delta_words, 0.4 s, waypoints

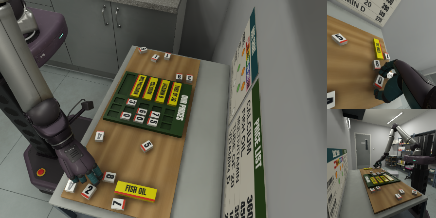R -176 650 250, 0 100 0, 70 0 -72, 46, tips 15 16 124, 24 78 125, 6 78 125, -10 40 66, -21 39 59. Base. Camera 682, 6 79 61, 100 -7 0

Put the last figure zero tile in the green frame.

R right 0 close 27t500510500i500492500m500493500r500500499l500500500 B500500500
